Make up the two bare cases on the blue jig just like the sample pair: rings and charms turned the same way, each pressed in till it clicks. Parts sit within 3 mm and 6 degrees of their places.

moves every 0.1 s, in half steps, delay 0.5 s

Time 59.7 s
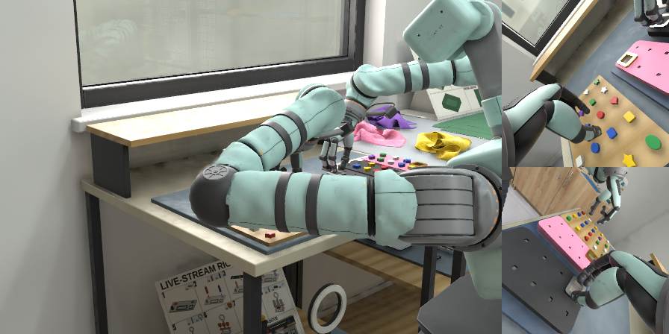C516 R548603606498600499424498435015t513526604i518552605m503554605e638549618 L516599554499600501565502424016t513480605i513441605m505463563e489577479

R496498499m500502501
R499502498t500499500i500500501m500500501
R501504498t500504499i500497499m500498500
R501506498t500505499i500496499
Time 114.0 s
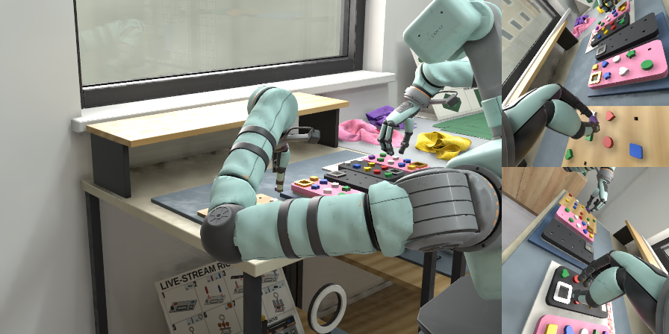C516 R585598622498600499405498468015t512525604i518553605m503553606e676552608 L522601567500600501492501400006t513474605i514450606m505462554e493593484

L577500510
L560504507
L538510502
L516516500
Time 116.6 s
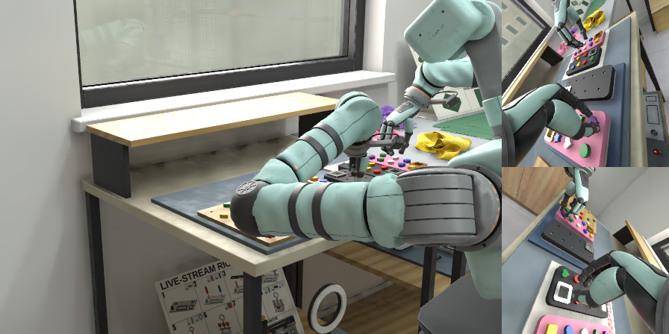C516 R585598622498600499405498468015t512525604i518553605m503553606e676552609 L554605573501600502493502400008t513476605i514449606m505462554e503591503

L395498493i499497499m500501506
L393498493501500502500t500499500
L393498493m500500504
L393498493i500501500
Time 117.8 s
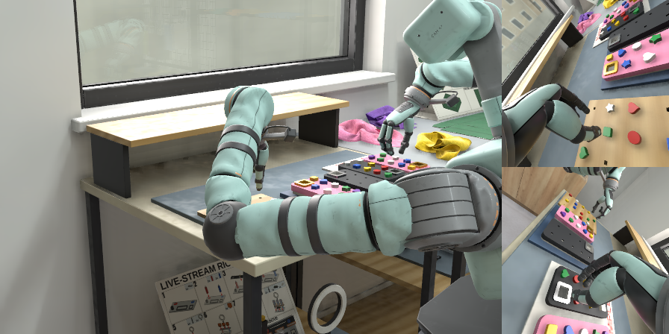C516 R585597622498600499405498468015t512525604i518553605m503553606e676552608 L496602571501600502492502400015t513480605i513441605m506464562e493594483

hold
hold
L501500498t500497500i500502500
L501502498t500495500i500504500
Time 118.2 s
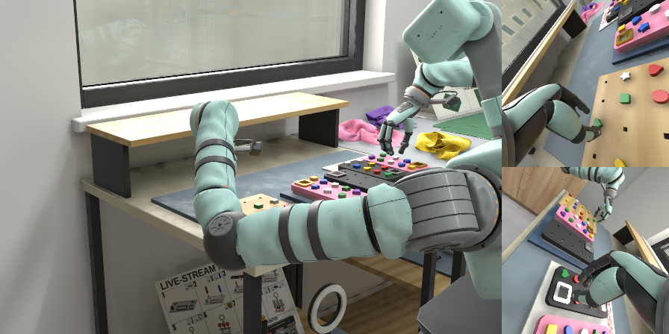C516 R585598622498600499405498468015t512525604i518553605m503553606e676552608 L488610571501600502492502400015t513480605i513441605m506464562e494598482

Lt500495500i500505500
Lt500495500i500505500
Lt500496500i500505500
Lt500495500i500505500
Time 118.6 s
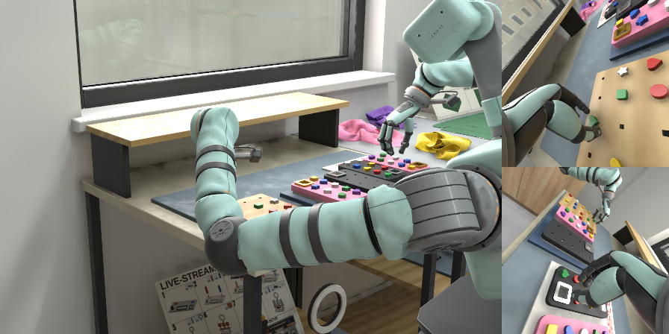C516 R585598622498600499405498468015t512525604i518553605m503553606e676552608 L488611571500600502492502400015t513480605i513441605m506464562e494599481

Lt500495500i501505500
Lt500497499i500503499
L499500498t501493497i501507497m500500498
L499498498m500500497
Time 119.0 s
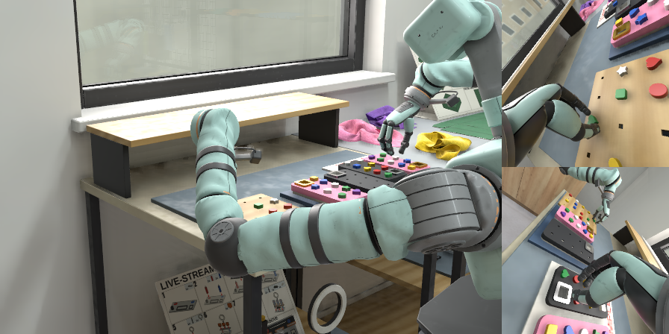C516 R585598622498600499405498468015t512525604i518553605m503553606e676552608 L488611571500600502492502400008t513475605i513446605m506464562e494599481

L501492498t500491498i501508498
L502480499m500500497
L506462500m500500497
L514450507t501492498
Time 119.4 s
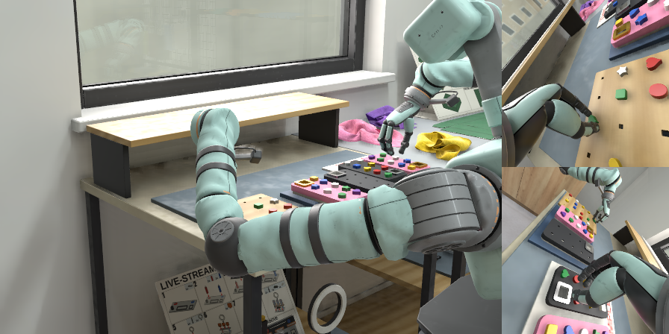C516 R585598622498600499405498468015t512525604i518553605m503553606e676552609 L488611571500600502492502400005t513474604i513449605m506464561e494599482

L539454523
L567468540m500500498
L582482551
L586492552e530500558
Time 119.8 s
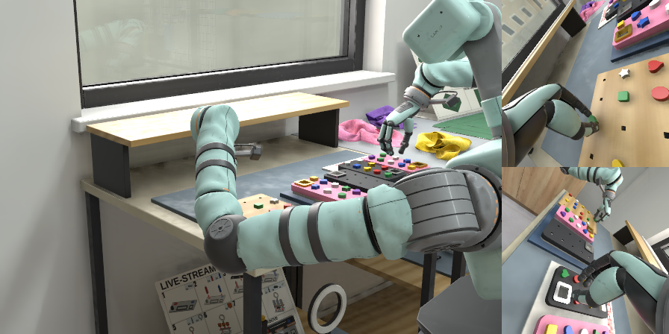C516 R585598622498600499405498468015t512525604i518553605m503553606e676552608 L489607571500600502492502400005t512474605i513449606m506464558e493596482

L588496551
L589496553m500499499
L589496553
L588498551
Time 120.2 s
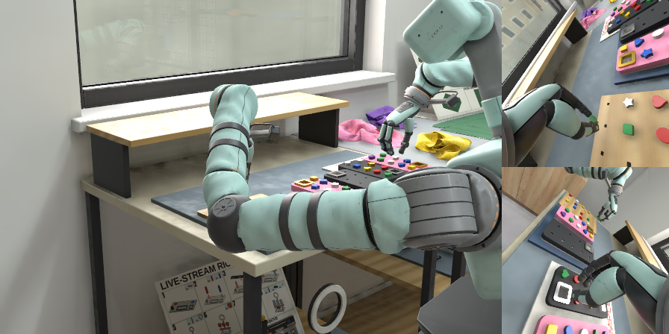C516 R585598622498600499405498468015t512525604i518553605m503553606e676552609 L504601581500600501493501400005t513473605i513449606m506464555e496591491

L586498552
L586496552
L586496552
L584496550
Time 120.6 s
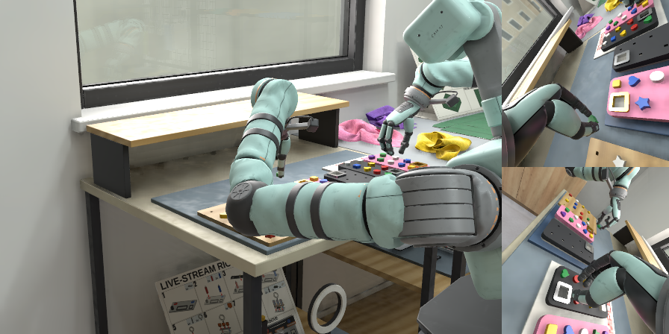C516 R585598622498600499405498468015t512525604i518553605m503553606e676552608 L523600594500600501493501400005t513473605i513449606m506463555e504589505

L573498543
L561502533
L537510521
L517516508502502499500
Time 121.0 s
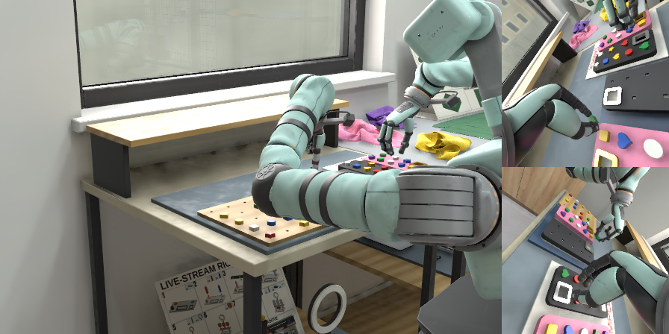C516 R585598622498600499405498468015t512525604i518553605m503553606e676552609 L540601605500600501492501400005t513473605i513449606m506463554e515586517

L506512500
L501502498502500499500
hold
hold
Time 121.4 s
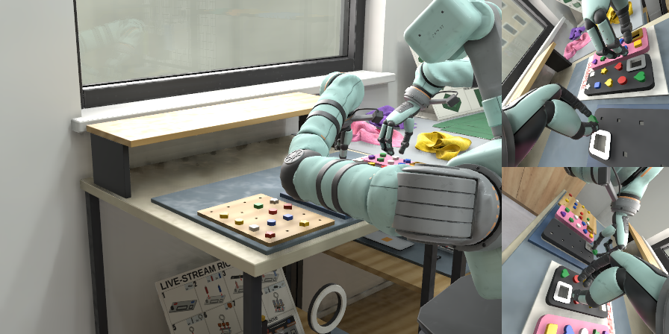C516 R585598622498600499405498468015t512525604i518553605m503553606e676552609 L553602613500600501492501400005t513473605i513449606m506463554e526583525

L499496496
hold
L499498496
L499500496
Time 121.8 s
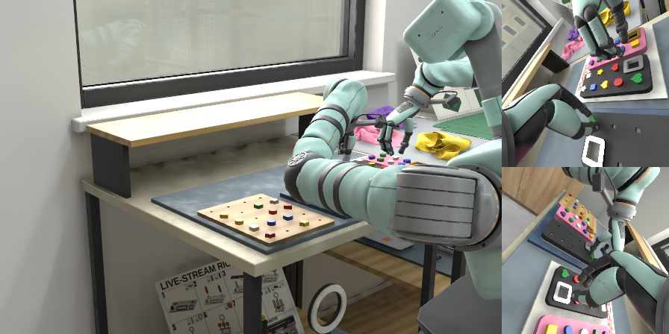C516 R585598622498600499405498468015t512525604i518553605m503553606e676552609 L554604614500600502492502400005t513473605i513449606m506463554e526585525

L501502496501500502500
L501504496
L499506496
L499508496
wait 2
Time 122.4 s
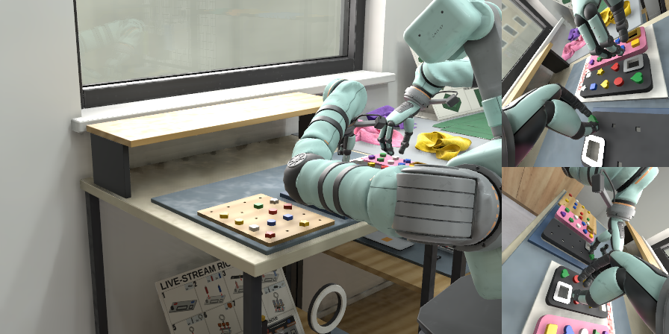C516 R585598622498600499405498468015t512525604i518553605m503553606e676552609 L554605614500600502492502400005t513473605i513449606m506463554e526585525

hold
L499502498t501496499i501504499
L499500498t500501500i500500501
L499496498i500499500
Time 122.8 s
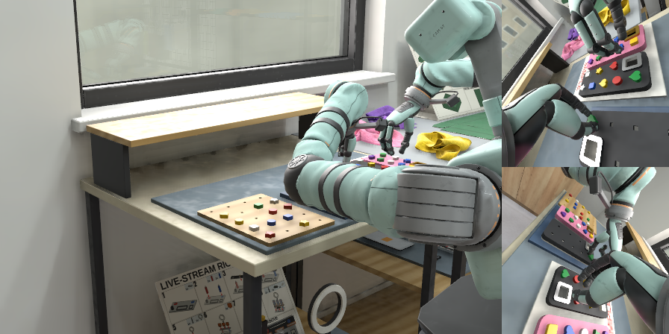C516 R585598622498600499405498468015t512525604i518553605m503553606e676552609 L554605613500600502492502400005t513473604i513448606m506463554e526586524

L499492498t500501500i500498500
L498480494t500501500i500497499
L492468486t500502500i500497500
L476474465t500506500i500493500m500501502
L458488443t500505500m500502503
L442496431i500496500m500501506
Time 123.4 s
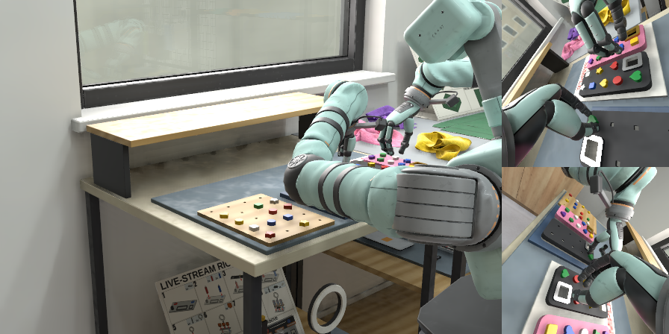C516 R585598622498600499405498468015t512525604i518553605m503553606e676552609 L554605614500600502492502400008t513476605i513447606m506463554e526585525

L436496424
L438496421498500499500m499499504
L440498421m499499503e448524437
L438498421
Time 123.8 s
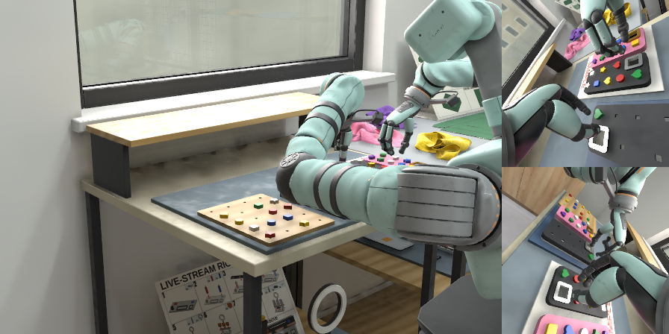C516 R585598622498600499405498468015t512525604i518553605m503553606e676552609 L549601607499600503492503400014t513479605i513442606m506464556e519586520

L436498422m500500501
L435498420
L438500421
L439506425e472518427
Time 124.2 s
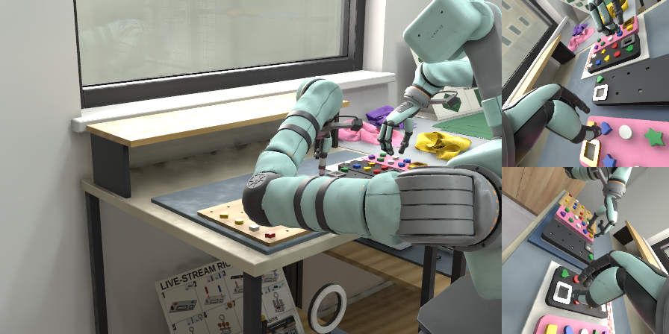C516 R585598622498600499405498468015t512525604i518553605m503553606e676552608 L533601588500600503492503400016t513481605i513440606m505464562e505591506

L444514430e479524429
L456526445e488526441
L471536462e497530459
L487532481498498501500e505528478
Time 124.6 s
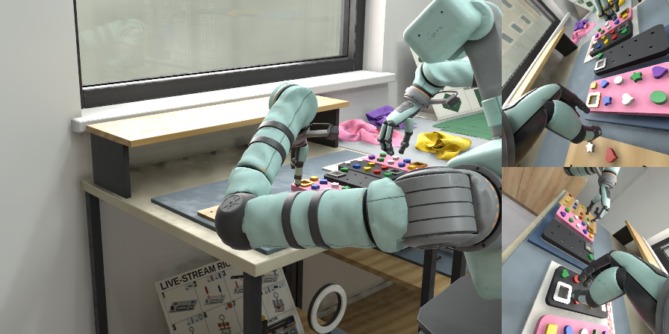C516 R585598622498600499405498468015t512525604i518553605m503553606e676552608 L519601571500600503492503400016t513481605i513440606m505464562e495593489

L496524493
L499512498
hold
hold
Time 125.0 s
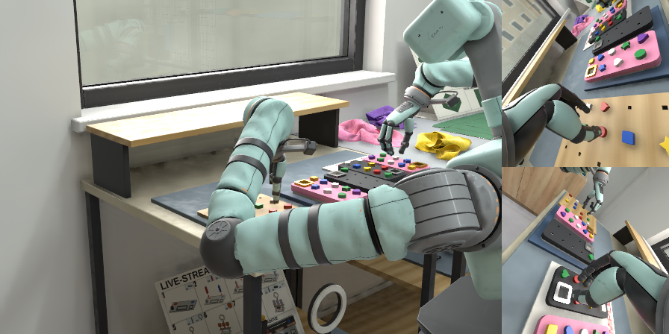C516 R585598622498600499405498468015t512525604i518553605m503553606e676552608 L511608561500600502492502400016t513481605i513440606m505464562e492599475

hold
L501500498t500494500i500506500
L501502498501500498500
Li500507500
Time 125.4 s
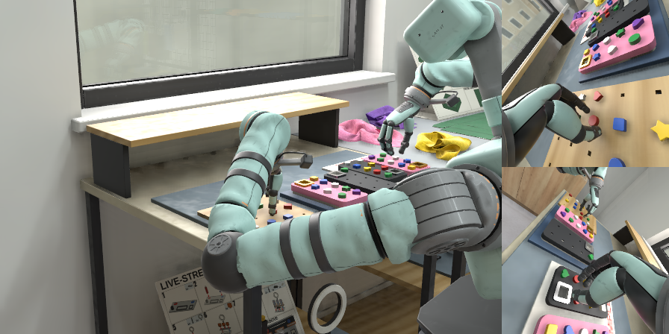C516 R585598622498600499405498468015t512525604i518553605m503553606e676552608 L510611561500600502493501400016t513481605i513440606m505464562e493602474

Lt500495500i500507500
Lt500495500i500507500
Lt500495500i501507500
Lt500496498i501505498
Lt500492497i501508496m500500498
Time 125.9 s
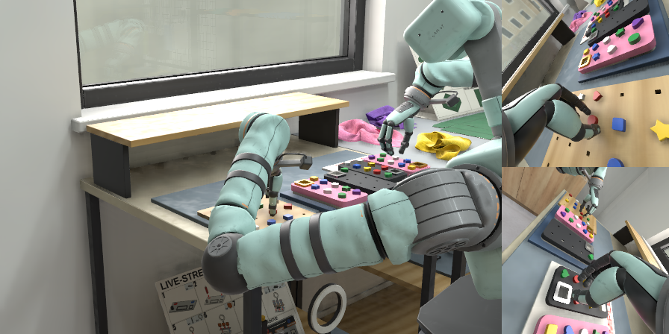C516 R585597622498600499405498468015t512525604i518553605m503553606e676552608 L511611561501600502493502400008t513476605i513446606m505464562e493602474

Lm500500497
Lt500490498i501509498
L501490498m500500497
L501480498
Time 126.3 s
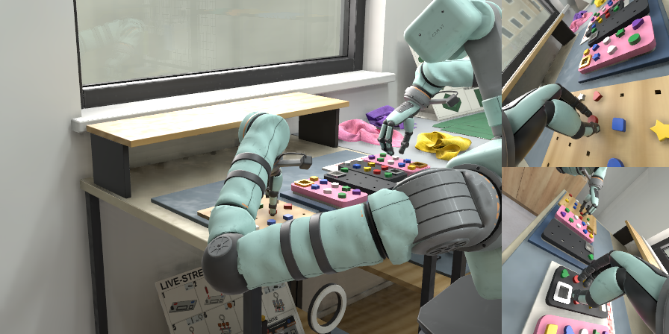C516 R585598622498600499405498468015t512525604i518553605m503553606e676552609 L511611561501600502493502400006t513475605i513449607m505464562e493602474

L504464501
L513450509t501491498m500500497
L535454530
L558468553
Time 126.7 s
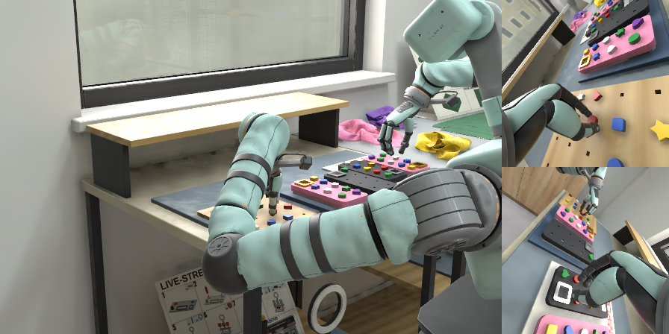C516 R585598622498600499405498468015t512525604i518553605m503553606e676552609 L511610561501600502493502400005t512474605i513450606m505463559e493602474

L571482564e528488582
L574492567m500499498e537496583
L576496569e542494580
L576496567e548492578
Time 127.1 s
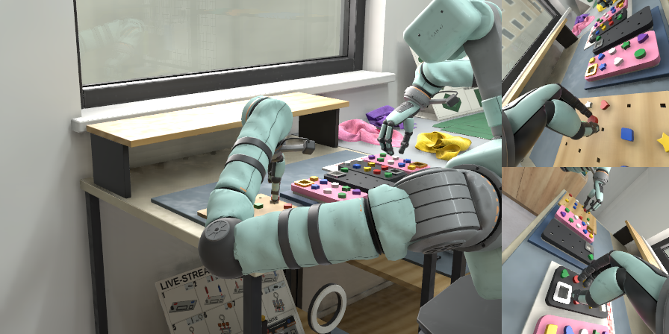C516 R585597622498600500405498468015t512525604i518553605m503553606e676552608 L514602564501600502493502400006t512475605i513450606m505463556e492595480

L576496567e553492575
L576498569e558492571
L576498567502500501500e564488568
L573498565
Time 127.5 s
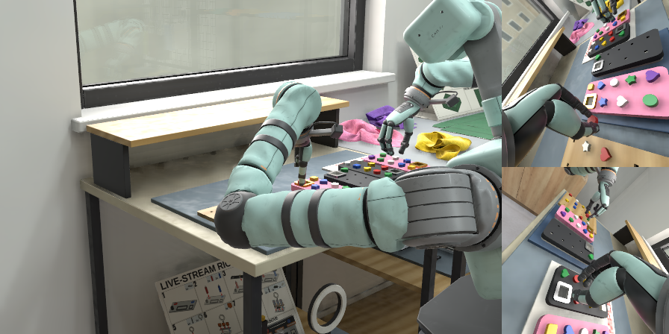C516 R585598622498600499405498468015t512525604i518553605m503553606e676552609 L532600582501600501493501400006t512474605i513450606m505462554e499591498

L565498557
L553502544
L532512527
L516518512
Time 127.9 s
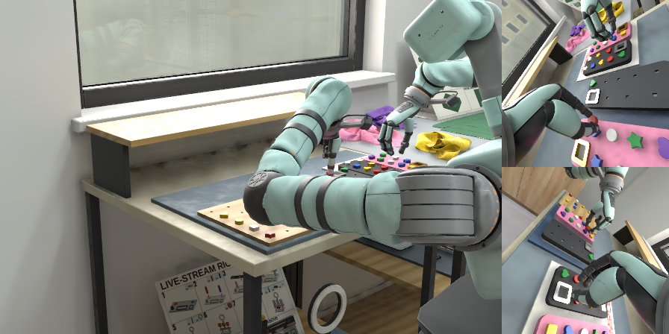C516 R585598622498600499405498468015t512525604i518553605m503553606e676552609 L549600597500600501493501400006t512474605i513450606m505462554e512588514

L505512503
hold
hold
hold
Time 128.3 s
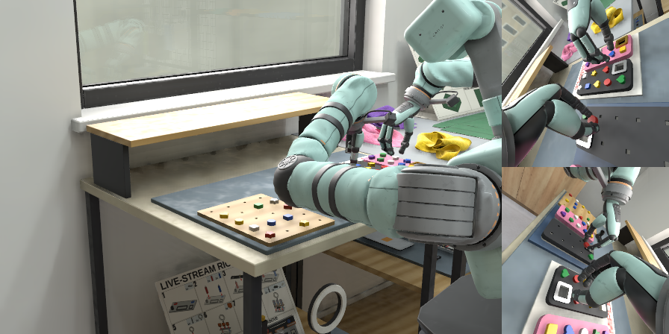C516 R585598622498600499405498468015t512525604i518553605m503553606e676552609 L559603607500600501493501400006t512474605i513450606m505462554e522585522

L501498498
hold
L501500498
L501502498
L501504498
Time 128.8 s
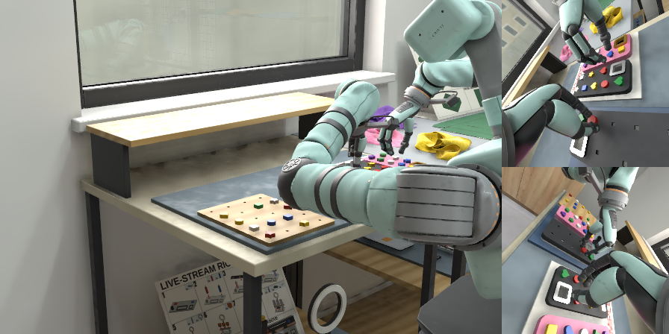C516 R585598622498600499405498468015t512525604i518553605m503553606e676552609 L559604607500600502493502400006t512474605i513450606m505462554e523587523

L501504496t502491498
L501504496
L499506498
hold
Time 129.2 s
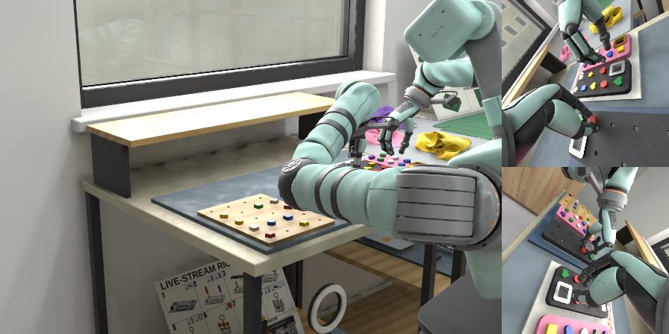C516 R585598622498600499405498468015t512525604i518553605m503553606e676552609 L559605607500600502493502400006t512474605i513450606m505462554e523587523

hold
hold
L499504498t501495499i501505499
L499500498t500499500i500499500
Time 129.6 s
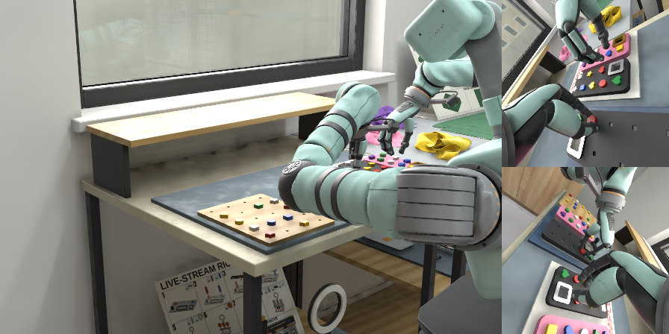C516 R585597622498600500405498468015t512525604i518553605m503553606e676552609 L559605607500600502493502400006t512474605i513450606m505462554e523588523

Lt500501500
L499494496t500502500i500498500
L498482494t500502500i499498500
L493470489t500503500i499497500
L473474470t500507499i499491499m500500502e468490482
L451486449t500505499i500493499m500501506e447502463
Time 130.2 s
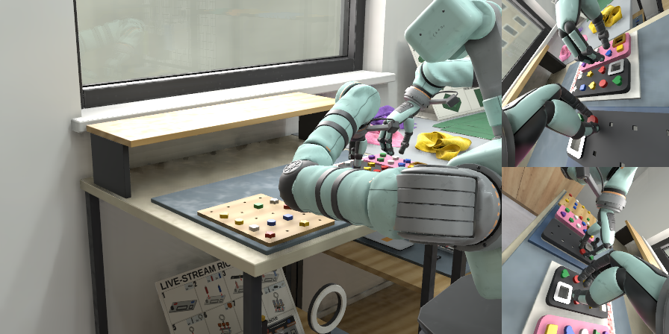C516 R585598622498600499405498468015t512525604i518553605m503553606e676552609 L559605607500600502493502400007t512475605i513449607m505462554e523588523

L435494436t500502499
L430498432i500499500m500499503
L430498432m500500502
L430496432i500501500m500500502
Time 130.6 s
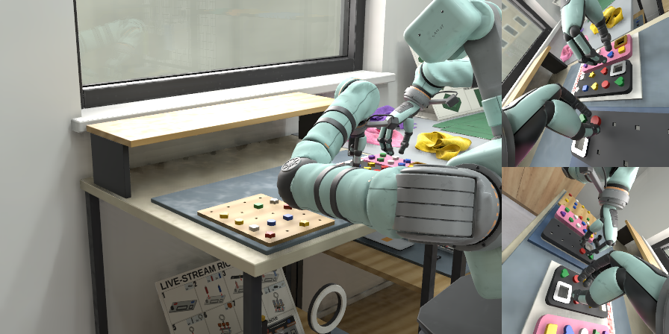C516 R585598622498600499405498468015t512525604i518553605m503553606e676552609 L558602606500600502493502400011t512478605i512446607m505462554e520585521

L430498430m500500502
L430500430m500500502
L432504431
L438514438e472524435
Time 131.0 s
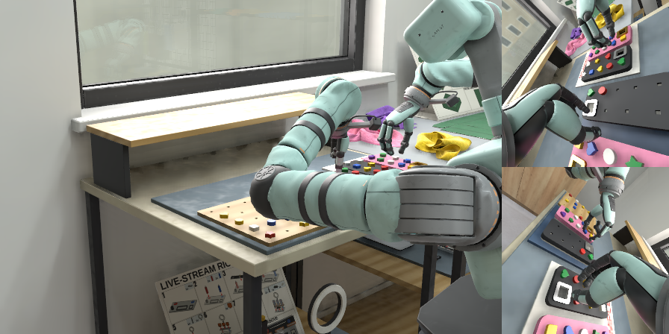C516 R585598622498600499405498468015t512525604i518553605m503553606e676552608 L542601590500600503493503400017t512481604i512440606m505463559e506589508

L452526453m500500501e486534448
L469534469
L485532483
L496526493
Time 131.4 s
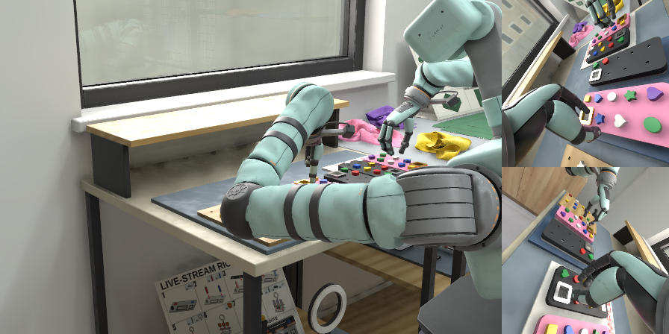C516 R585598622498600499405498468015t512525604i518553605m503553606e676552608 L527602575500600503493503400016t512481604i513441606m505463561e496591491

L499512498
hold
hold
L501500498t500498501i500504500
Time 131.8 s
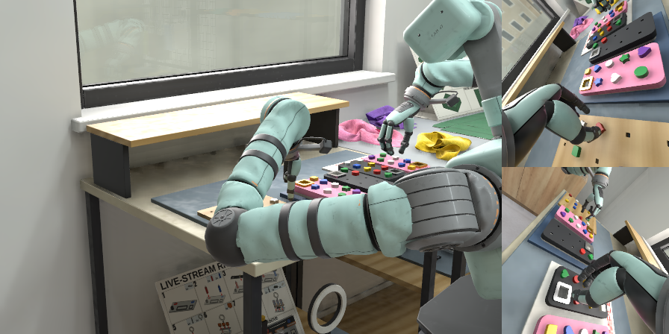C516 R585598622498600499405498468015t512525604i518553605m503553606e676552608 L519609568500600502493502400016t512481604i513441606m505463562e494598482

L499502498t500496501i500507500
L499500498t500496500
Lt500494500i500507500
Lt500494500i501507500
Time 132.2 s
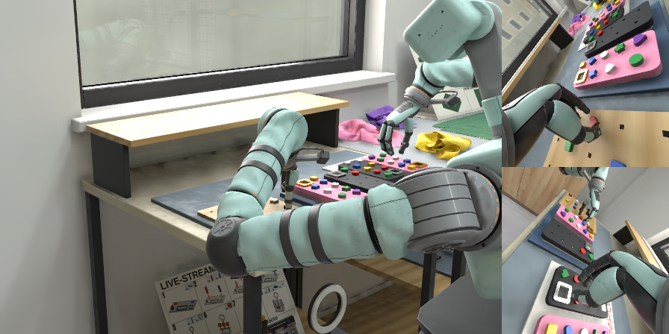C516 R585598622498600499405498468015t512525604i518553605m503553606e676552608 L519611568500600502493502400016t512481604i513441606m505463562e494599482

Lt500495500i501507500
Lt500498499i500504499
Lt501493498i501507497m500500499
Lt501492497i502508496m500500497
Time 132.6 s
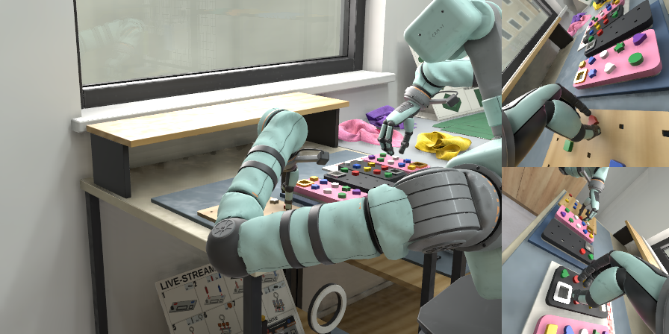C516 R585598622498600499405498468015t512525604i518553605m503553606e676552609 L519611568500600502493502400010t512478605i513447606m505463562e494599482

Lt501490497i502509497
L501490496t501491498i501508498m500500497
L501480498m500500497
L505462503
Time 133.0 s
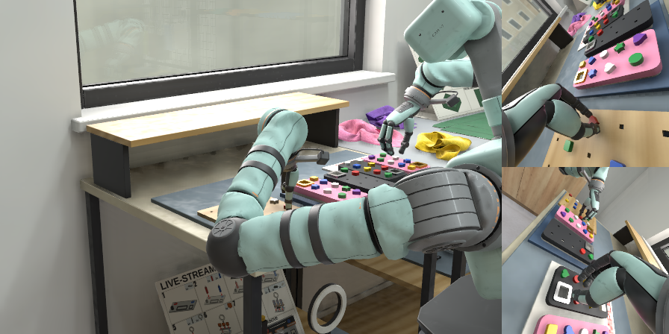C516 R585598622498600499405498468015t512525604i518553605m503553606e676552609 L519611568500600502493502400007t513476605i513451606m505463562e494599482

L515450509
L539454529m500500497
L561468552
L575484565e541486582
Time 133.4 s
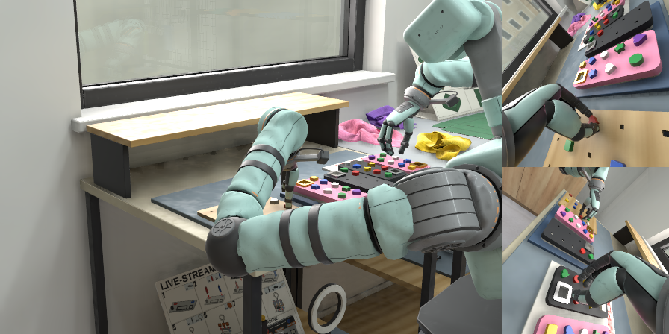C516 R585598622498600499405498468015t512525604i518553605m503553606e676552609 L519609568500600502493502400006t513475605i513450606m505463558e494598482

L580492568e549494582
L580496566e554494577
L577498564
L571498556
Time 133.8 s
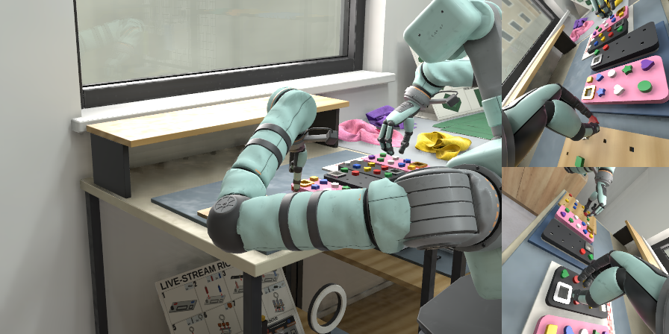C516 R585598622498600500405498468015t512525604i518553605m503553606e676552608 L529601577500600501493501400006t513475605i513451606m506463555e496590492

L558502547
L537510529
L518518512
L507512502
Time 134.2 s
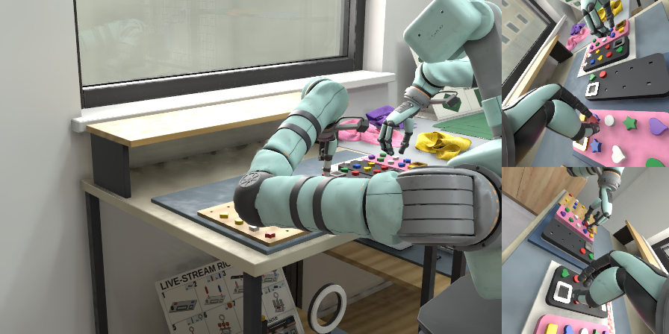C516 R585598622498600499405498468015t512525604i518553605m503553606e676552609 L544600591500600501493501400006t513475605i513451606m506463555e507587510

hold
hold
hold
L498500499
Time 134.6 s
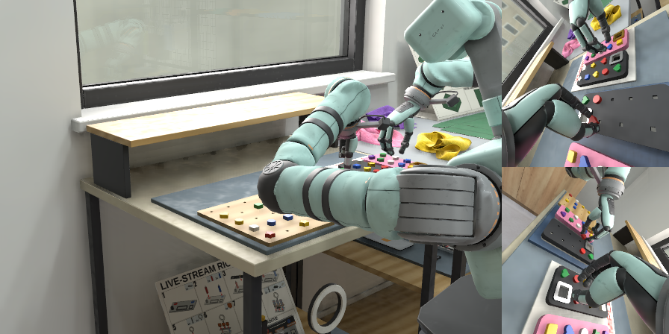C516 R585598622498600499405498468015t512525604i518553605m503553606e676552609 L553603599500600501493501400006t513475605i513451606m506463555e515587517

L498500501
L500500500
L499502498
L501504496
L501504496
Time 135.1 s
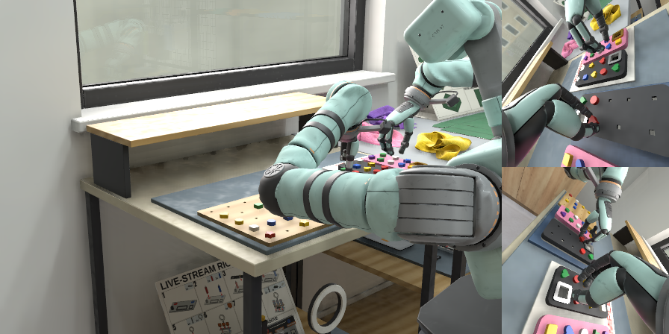C516 R585598622498600499405498468015t512525604i518553605m503553606e676552609 L553604599500600502493502400006t513475605i513451606m506463555e515588517

L499504498
L499506498
hold
hold
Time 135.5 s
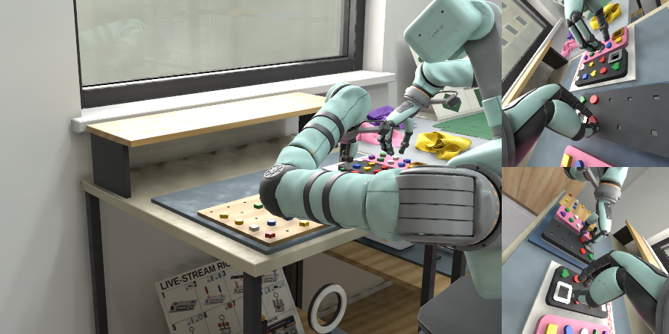C516 R585598622498600499405498468015t512525604i518553605m503553606e676552609 L553605599500600502493502400006t513475605i513451606m506463555e515588516

L499504498t501494499i501507498
L499502498t500498500i500502500
L499500498t500501500i500499500
L499496496t500501500i500498500
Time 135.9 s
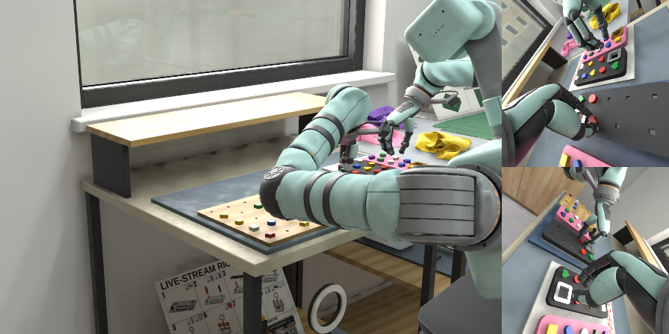C516 R585597622498600499405498468015t512525604i518553605m503553606e676552609 L553605599500600502493502400006t513475605i513451606m506463555e515589516

L497484495t500502500i500498500
L489470490t500502500i500497500
L468474473t500505500i499493500m500500501
L443486457i499492499m500501503
L426494449t500502499i500494499m500502504
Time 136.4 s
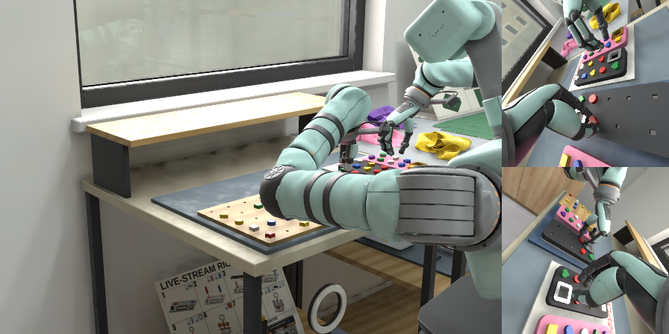C516 R585598622498600499405498468015t512525604i518553605m503553606e676552609 L553605599500600502493502400008t513477605i513449606m506463555e515588516

L419496445
L417498444t500499500i500499500m500501503e457518441
L417496444m500499504e463518439
L419496443e465514439
